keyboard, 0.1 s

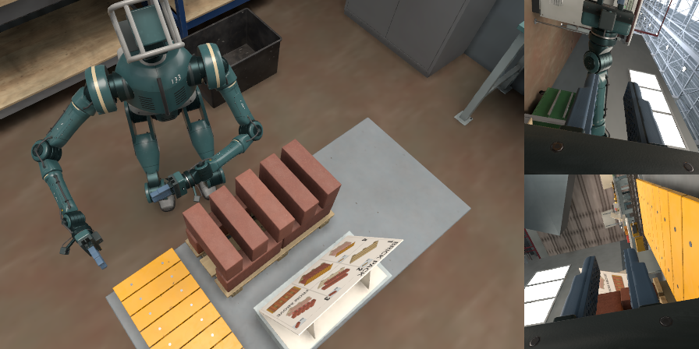R -501 1400 448, 63 -1 -78, 1 100 0, 26. L -349 1386 703, -83 -1 -55, 1 -100 0, 26. Base. Camera 1536, 3 86 50, 100 -4 0

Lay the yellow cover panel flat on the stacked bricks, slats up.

R> f10 L> f10
